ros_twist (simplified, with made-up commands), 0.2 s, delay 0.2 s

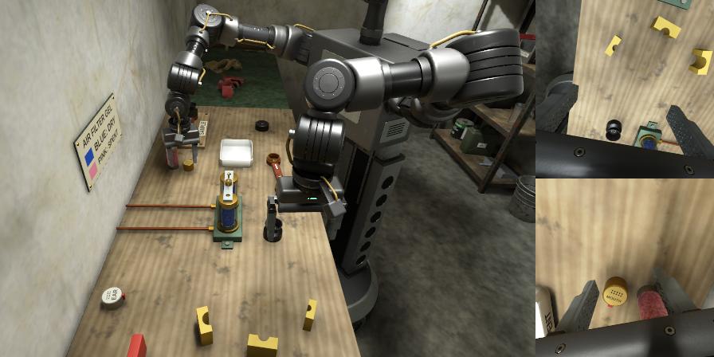R 587 -204 60, 0 0 -100, 99 -13 0, 68. L 548 396 241, 0 0 -100, 90 -43 0, 110. Base. Camera 872 748 707, -45 -67 -59, -86 51 7

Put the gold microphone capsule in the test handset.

right_twist: {linear: {x: 0.000, y: 0.000, z: -0.003}, angular: {x: 0.00, y: 0.01, z: 0.03}}
right_gripper: {position: 0.068}
left_twist: {linear: {x: 0.000, y: 0.000, z: 0.000}, angular: {x: 0.00, y: 0.00, z: 0.00}}
left_gripper: {position: 0.110}
cmd_vel: {linear: {x: 0.000, y: 0.000}, angular: {z: 0.00}}
